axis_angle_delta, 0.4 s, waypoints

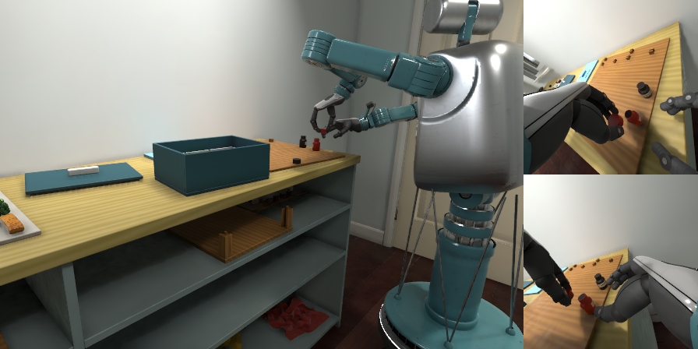R 508 152 868, -4 90 -43, 100 4 0, 48, tips 15 15 124, 21 78 126, 4 78 125. L 480 227 899, 0 0 -100, -51 -86 0, 21, tips 15 -27 124, 24 -64 125, 6 -64 125. Base. Camera -435 1174 1068, 78 -56 -27, -58 -81 2

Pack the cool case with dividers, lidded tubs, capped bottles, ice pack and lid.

right position: -0.2 5.9 -2.8; rotation: 0.02 0.99 -0.10 0.6; gripper: 4.8; thumb: 0.0 -0.1 0.0; index: 0.0 0.0 0.0; middle: 0.0 0.0 0.0
left position: 2.6 0.2 -0.6; rotation: 0.11 -0.06 0.99 2.9; gripper: 0.5; thumb: 0.0 -1.4 -0.4; index: -0.1 0.7 -0.2; middle: 0.0 0.6 -0.3
base: 0.0 0.0 0.0
